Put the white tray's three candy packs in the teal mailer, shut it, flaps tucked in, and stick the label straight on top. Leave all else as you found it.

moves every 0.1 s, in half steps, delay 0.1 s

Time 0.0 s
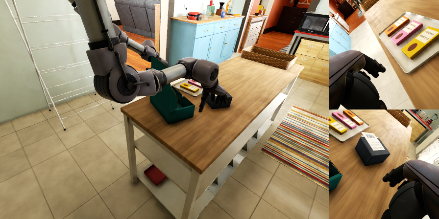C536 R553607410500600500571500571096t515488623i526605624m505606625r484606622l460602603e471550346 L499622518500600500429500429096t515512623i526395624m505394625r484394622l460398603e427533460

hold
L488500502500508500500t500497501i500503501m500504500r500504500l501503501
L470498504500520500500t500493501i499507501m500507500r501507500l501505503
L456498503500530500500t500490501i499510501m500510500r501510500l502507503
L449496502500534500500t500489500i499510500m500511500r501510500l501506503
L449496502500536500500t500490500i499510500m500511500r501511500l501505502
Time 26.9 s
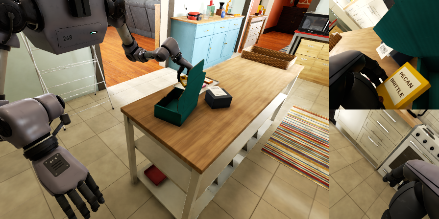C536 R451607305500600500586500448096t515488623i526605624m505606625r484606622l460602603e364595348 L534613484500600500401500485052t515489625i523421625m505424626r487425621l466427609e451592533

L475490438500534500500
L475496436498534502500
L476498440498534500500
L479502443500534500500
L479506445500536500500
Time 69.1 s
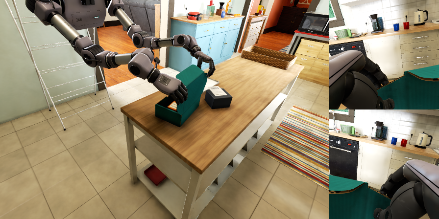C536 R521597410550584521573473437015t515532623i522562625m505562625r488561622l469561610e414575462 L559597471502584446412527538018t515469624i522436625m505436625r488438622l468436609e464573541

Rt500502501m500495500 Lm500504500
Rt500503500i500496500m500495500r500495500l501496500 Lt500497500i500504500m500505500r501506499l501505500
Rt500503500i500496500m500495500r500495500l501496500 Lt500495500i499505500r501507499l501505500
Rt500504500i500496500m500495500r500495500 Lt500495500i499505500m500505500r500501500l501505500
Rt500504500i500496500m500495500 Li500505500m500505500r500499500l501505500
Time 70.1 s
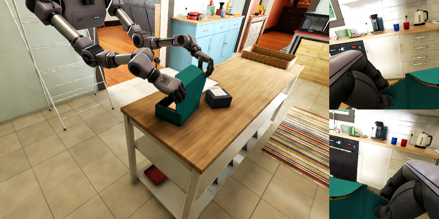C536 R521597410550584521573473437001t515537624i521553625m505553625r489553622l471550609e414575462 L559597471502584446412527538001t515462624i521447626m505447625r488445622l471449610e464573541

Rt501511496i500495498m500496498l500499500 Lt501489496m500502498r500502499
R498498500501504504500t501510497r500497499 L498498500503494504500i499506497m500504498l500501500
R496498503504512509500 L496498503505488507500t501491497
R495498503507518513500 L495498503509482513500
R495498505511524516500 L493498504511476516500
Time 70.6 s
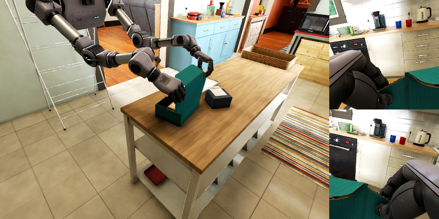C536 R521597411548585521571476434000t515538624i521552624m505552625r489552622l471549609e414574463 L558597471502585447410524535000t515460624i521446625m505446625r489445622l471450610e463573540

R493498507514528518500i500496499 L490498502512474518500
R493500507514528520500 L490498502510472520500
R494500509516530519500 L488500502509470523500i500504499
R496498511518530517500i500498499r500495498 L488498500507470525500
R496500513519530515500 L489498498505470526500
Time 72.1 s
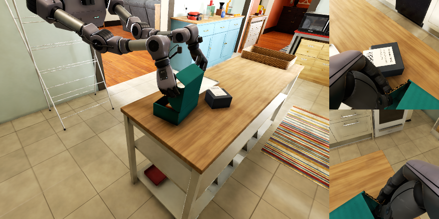C536 R517597419543582537497543410001t515537624i521553625m505553625r489552622l471549609e427556466 L549597471485582445420457458002t515462624i521446625m505445625r489446621l471450610e465556528

R503504516525528493500 L488504492485472519500
R503504518525526493500 L488506490483474520500
R505504515523524493500 L489506488483476518500t503485496r500499500
R507504513521520492500t502516495i500497499m500494499r500498499 L490504490484480513500i500503500r500501500
R505504513518516490500 L490504492484484511500
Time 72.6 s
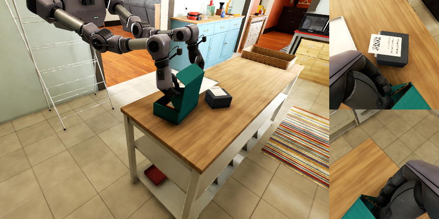C536 R518597421555574539479558421007t515532626i521553625m505555625r489552622l471549609e426557466 L548597469489573433438442447007t515467625i521446625m505443625r489446621l471450610e466556528

R499506516515510491500 L487508496487490509500
R493508518509504494500 L484510499491496506500
R485514519505498495500t503519494i500498499r500499500 L476514505493502504500i500502499
R478520523505494493500 L470520512492506502500
R469528529505492493500 L463528518494508499500
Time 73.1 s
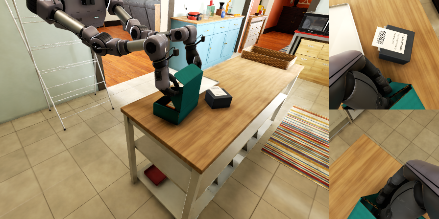C536 R516598423563568538475563427010t513530626i521553625m505556626r489552622l471549609e423565469 L545598470493568427445436446010t514468626i521446625m505442626r489446621l471450610e461565530

R465536529505488493500t506520495 L459536520494512499500
R465542527503486493500 L459542520492514502500t506480494
R465550527503488493500 L461550520492514502500
R466556525503488493500 L465554519494512499500
R471558520503488493500t506522494i500498500m500491496r500498499 L469554516494512499500
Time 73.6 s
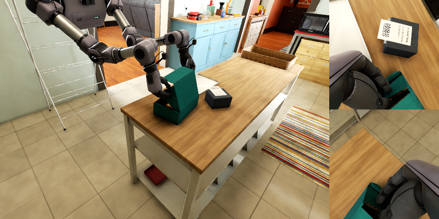C536 R507604429563565542484564424013t513528626i521554625m505557627r489551622l471549609e415577475 L537604475489565425439436453011t514469626i521444626m505442626r489447621l471450610e453577535

R478554514503488493500 L476552513494510499500
R484548511503490495500 L484546509494508499500
R487538507 L487534509496506499500
R491530504502498498500t503516496m500494498 L493526505496504501500t504485496m500506498
R496518501502498498500t501505499i500499499m500498499 L496514503t501495499i500501499m500502499
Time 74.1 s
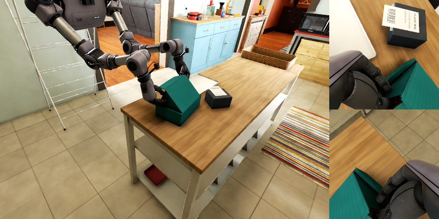C536 R502616432563563546492564423012t515529626i521555626m505556626r489550621l471549609e408585478 L531616479487563423434437460011t515468626i521443626m505442626r489447621l471450610e446585540

R498508500t500499500i500501500m500501500 Lt500501500i500499500m500499500
Rm500502500r500501500l500501500 Lr500499500l500499500
Rt500499500i500502501r500502500l500502500 Lt500501500i500499500m500498500r500498500l500498500
Ri500502500m500502500 Li500499500
Rt500498499i500504500m500504500r500504500l499504500 L500500498t500503500i500497500m500496500r500496500l499496500
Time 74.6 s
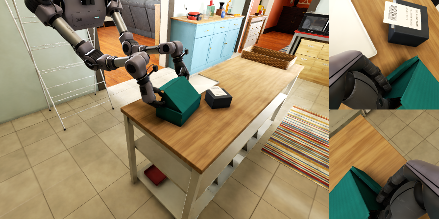C536 R501618432563562546493564423017t515526626i521557626m505558626r489551621l471550609e407586478 L530618479486562423434436461015t514470626i521442626m505440626r489446621l471449610e446586541

Rt500496499i501510499m500508500r499508500l499504500 Lt501505499i501492500m500494500r499492500l498492500
Rt500498499i501511500r499511500l498508500 Lt501503498i501491499m500495499r499491500l498489500
Rt500502499i501509499m500504499l498512500 Lt500500499i501492499m500498499
Rt500505500i500503500r499507501 Lt500498499l499494500
Rt500505500i500498500m500499500l499507500 Lt500498500i500501500r500498501l499496500
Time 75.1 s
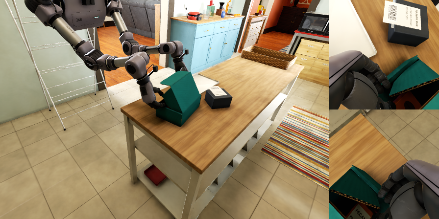C536 R501618433563562547494564424027t515525625i522568625m505565626r488562621l469561609e407586478 L530618479485561422434435461025t515473625i522432625m505435625r488437621l469438610e446586541

R498500500t500499500i500500501m500503500r500505501l499506500 L498500502t500501500i500501500m500498500r500495501l499494500
R482496503i500501500r500505500l499505500 L489496514t500503500i500500501m500496500r499493501l499494500
R464492505t500499500i500499500m500501500r500502500l500502500 L480492531t500502500i500499500m500498500l499497500
R446486494t500498500i500502500m500503500r500503500l499503500 L484486552t500504500i500497500m500496500r500495500l499496500
R438480477t500497500i500504500m500504500r500504500l499504500 L495480566t500504500i500496500m500496500
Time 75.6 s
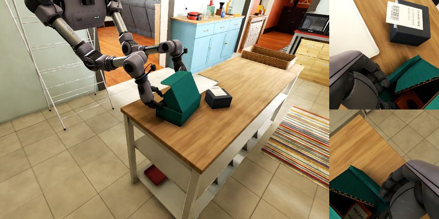C536 R496617433563562547494564424027t515526625i522567625m505568625r487568622l467569609e403590480 L527617484485561423434435461028t515474625i522432625m505432625r487430622l467431610e443590544

R447478470 L504478560l499497500
R462484473 L509484543
R480492483 L507492523
R493498495
hold
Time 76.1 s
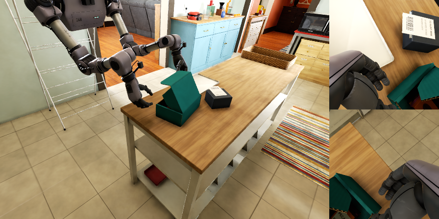C536 R486613427564562547494564424034t515523625i523572625m505572625r487572622l467573609e397593476 L528613496485561422434435461035t515478625i523428626m505428625r487428622l467428610e445593551

L500500500
R502500498500500498500 L502496500500502498500t500501500i500499500m500499500r500499500l500499500
R515504493497500496500 L505482495498510492500t500504500i500496500m500496500r500496500l499495500
R528508486495502493500 L510466490498520488500t500507500i501493500m500493500r499493500l499493500
R545512481489502488500 L511456486497528484500
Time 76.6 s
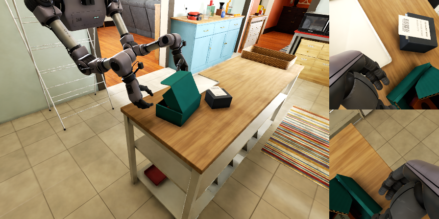C536 R488614426565561545495563422034t515522625i523572625m505572625r487572622l467573609e398592476 L529609495482561423428438467042t515481625i523424626m505425625r487424622l466423610e446592551

R557514477487504484500 L507452486494530481500
R560516474487504484500 L502450487494530481500
R560516474487504484500 L496452489496532480500
R562516472484504483500 L491452487496532480500
R560516474484504483500 L487454486494530481500
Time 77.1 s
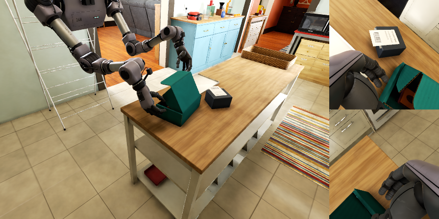C536 R505618418575556536502553415034t515522625i523572625m505572625r487572622l467573609e404588473 L529596491472563428412453493049t515485625i523421626m505421625r486421622l465421610e450589551

R551524480487504486500 L481456485494532481500
R540528486489504488500 L479460486494532481500
R524528495 L480464483494532481500
R511528502 L478466482496532480500
R505526503 L479470478497532482500
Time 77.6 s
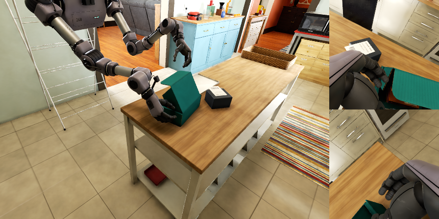C536 R514624415580552531504547412034t515523625i523572625m505572625r487572622l467573609e408584471 L524586487464565434407469520049t515485625i523421626m505421625r486421622l465421610e451589550

R503526504t500499500 L480472473495532483500
R503516505 L482478471494532481500
Rt498499500 L484484469496530480500
L486490462496530480500
L491494457494532481500
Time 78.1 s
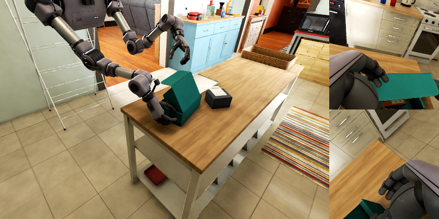C536 R515627415580551531504547412035t517522624i523572625m505572625r487572622l467573609e409583470 L518580478457571444414489551049t515485625i523421626m505421625r486421622l465421610e453585545

Rt496499500 L499500451495532483500
L504506446496530480500
Rt495500500 L508514439496530480500
L512518436495528483500
L515518442495524485500
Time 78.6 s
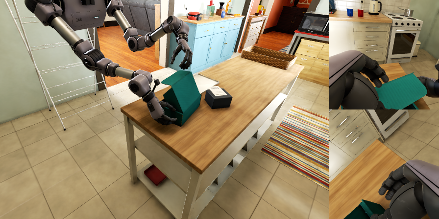C536 R515627415580551531504547412035t516522625i523572625m505572625r487572622l467573609e409583470 L519582463455576454433505574049t515485625i523421626m505421625r486421622l465421610e458576538

Rt495500499 L514516456498516488500
L508510478499508494500
hold
hold
Rt495501500
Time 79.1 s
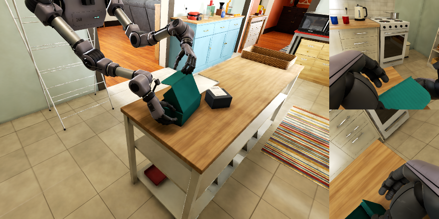C536 R515627415580551531504547412035t516522624i523572625m505572625r487572622l467573609e409583470 L521584457455578457440509579049t515485625i523421626m505421625r486421622l465421610e461571535

L500504502
L500516502498498498500
L503530504497498496500
R495510505t495501500 L499540506493500493500
L497540507488500492500
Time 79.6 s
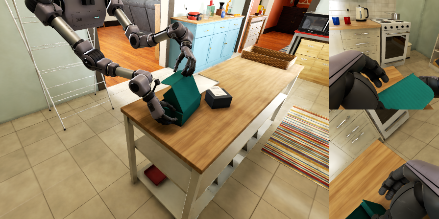C536 R515627415580551531504547412035t515522624i523572625m505572625r487572622l467573609e409583470 L522590457458578454439514578049t515485625i523421626m505421625r486421622l465421610e459574537

L490540510483500487500
Rt495501500 L482536514476500480500
L479538516473500479500
Rt496501500 L481540518474500481500
L488542513477498484500m500501500
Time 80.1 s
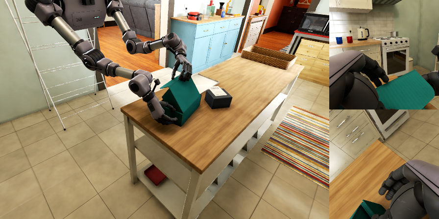C536 R515627415580551531504547412035t515522625i523572625m505572625r487572622l467573609e409583470 L519599459470573438444539573050t515485625i523421626m505420625r486421622l465421610e450587545

L495546507483498487500
L502546500491500494500
L509544496i500501500
L511542494
Rt496502500 L507542496
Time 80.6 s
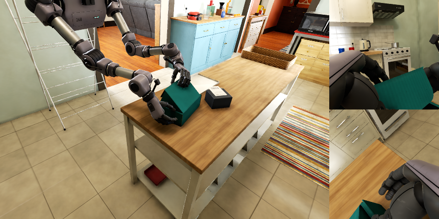C536 R515627415580551531504547412036t515521625i523572625m505572625r487572622l467573609e409583470 L520610459475569432446548569051t516486625i523421626m505421625r486420622l465421610e450588549

L493534505504500501500r500501500
L478526512507500503500m500502500
L467524519505500505500t498497499
Rt496503499 L462524524503500504500t499495499i500502499m500502499r500501500
L466528523493500495500t500492499i500504499m500502499
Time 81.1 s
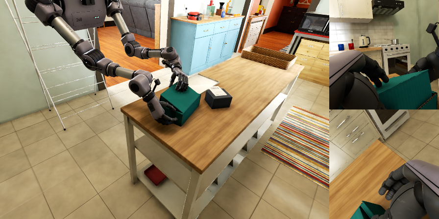C536 R515627415580551531504547412036t514520625i523572625m505572625r487572622l467573609e409583470 L516616461474570434445546570050t515486624i523421626m505421626r486417622l465420609e447591550

L471534518481502485500t500501500i500499500m500499500r500504500
Rt497504499 L477540517476502482500r500505499
L484544513474500483500t500504501r500506499l501503500
Rt497504499 L490544510474500483500
L494542509478500484500r500504500
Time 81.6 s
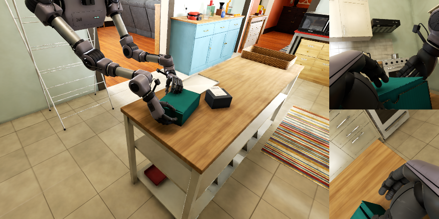C536 R515627415580551531504547412036t515521624i523572625m505572625r487572622l467573609e409583470 L511626465484558420455568558050t515486624i523421625m505421625r486421621l465419609e443596559

L497526507488500490500
Rt497505499 Ll501503500
hold
hold
R496494501 L493492507501498504500
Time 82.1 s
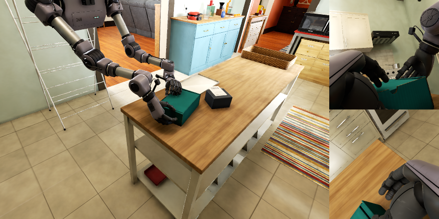C536 R515627415580551531504547412036t515521624i523572625m505572625r487572622l467573609e409583470 L511628465487554417460574554050t515486625i523421625m505421625r486421621l465420609e445596560

R493476495 L488476511l501504501
R489456484498498500500 L478454512r500501500
R487446466496496503500t502499500 L480440514t500498500i500502500m500502500r500502500l501503500
R480460439491490506500t503497501 L503442534t500495500i500505500m500505500r500505500l501503500
R472480420487486507500 L527452556l501503500
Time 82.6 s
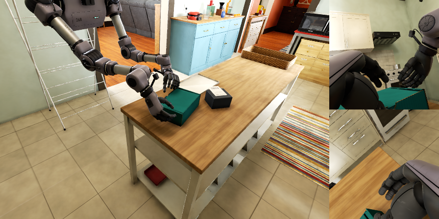C536 R512617408578554532506544410033t514524624i523572625m505572625r487572622l467573609e408582466 L508616470487554417458573554046t515484625i523423625m505423625r487425621l466425610e437600565

R467492417487486507500 L539464564t500495500i500505500m500505500
R469496427489488508500 L538472558i500501500m500501500
R477496443491490506500 L529480541t501493499i500503500m500502500
R484498458495494503500 L522486530t500499500i500501500m500501500
R492500479498498502500 L511492514t500496499i500503500m500502500
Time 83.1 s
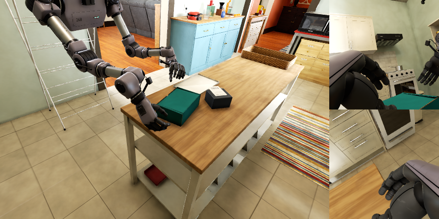C536 R505616391571561534513536408034t515522624i523572625m505572625r487572622l467573609e406579454 L516609483487554417458573554035t515477624i523428625m505427625r487428621l466427610e443600575

R496500493 L503498505t500502500i500501500
Lt500501500
Li500499500
B501500499
B510502490
B524506476
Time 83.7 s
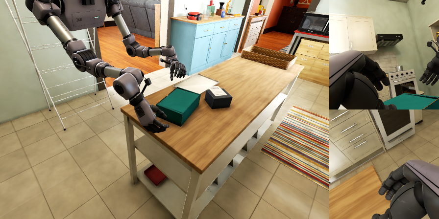C536 R504616389571562534513536408034t515522624i523572625m505572625r487572622l467573609e406577452 L517609484487554417458573554035t515478624i523428625m505428625r487428621l466427610e445599577

B538509462
B545510455
B543510456
B533508466
B518505481
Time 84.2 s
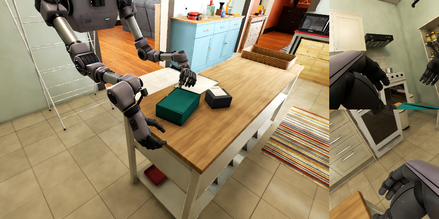C536 R501616361576562523499536407034t515522624i523572625m505572625r487572622l467573609e413577439 L529608453474554420467573560035t515478624i523428625m505428625r487428621l466427610e471599556

hold
hold
hold
hold
hold
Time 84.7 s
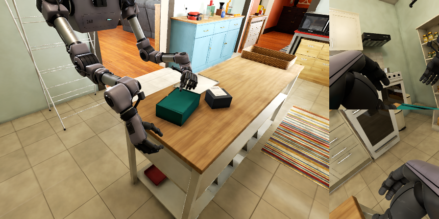C536 R500616361576562522498536407034t515522624i523572625m505572625r487572622l467573609e413578439 L528609452473554420467573560035t515478624i523428625m505428625r487428621l466427610e472599555

hold
hold
hold
hold
L511500512502498498500
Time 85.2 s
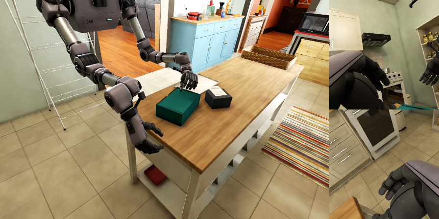C536 R500616361576562522498536407034t515522624i523572625m505572625r487572622l467573609e413577439 L529609452473554420467573560035t515478624i523428625m505428625r487428621l466427610e472599555

L524500528503496493500
L542502547504494491500
L555502561506494487500
L560502568507492484500
L565502571509490484500
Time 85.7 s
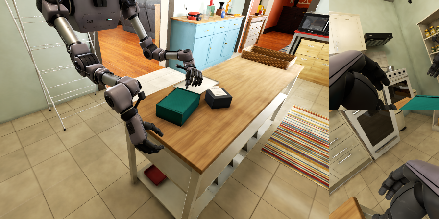C536 R500616361576562522498536407034t515522624i523572625m505572625r487572622l467573609e413577439 L541609465483559421472573562035t515478624i523428625m505428625r487428621l466427610e479597566

L568502574509490484500
L568502576507490484500
L568502574507490482500
L568504574509490482500
L565504573509492484500
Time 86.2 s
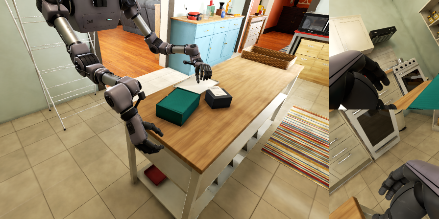C536 R500616361576562522498536407034t515522624i523572625m505572625r487572622l467573609e413577439 L558610484499566425477573564035t515478624i523428625m505428625r487428621l466427610e487592578

L568504574509492484500
L565502571507490484500
L557502564507492486500
L542504547506494489500
L531502533504496491500
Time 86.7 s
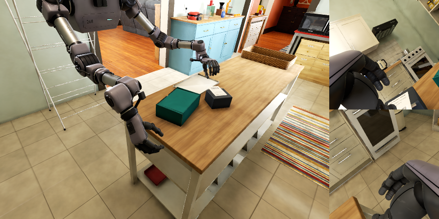C536 R500616361576562522498536407034t515522624i523572625m505572625r487572622l467573609e413577439 L575611503514570430482571568035t515478624i523428625m505428625r487428621l466427610e494583587

L515502515
L505500505500498500500
hold
hold
L502518498t500499500i500502500m500502500r500501500l500501500
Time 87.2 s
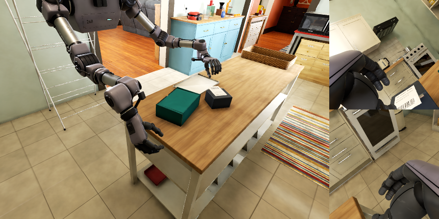C536 R500616361576562522498536407034t515522624i523572625m505572625r487572622l467573609e413577439 L579611506517571431482571568035t515478624i523428625m505428625r487428621l466427610e496581589

L503536493t500498500i500501500m500501500r500503500l501503500
L504550487t500494499i500503500m500501500
L505556483t500498500m500502500l500501500
L506548478t500497500l500501500
L506530476t500501501m500501500
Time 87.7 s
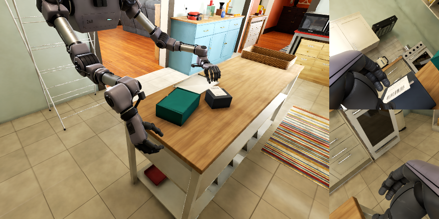C536 R500616361576562522498536407034t515522624i523572625m505572625r487572622l467573609e413578439 L580624502517570431482571568028t515474624i522431625m505431625r487431621l467429610e498582578

L503516485
hold
hold
hold
L504500487
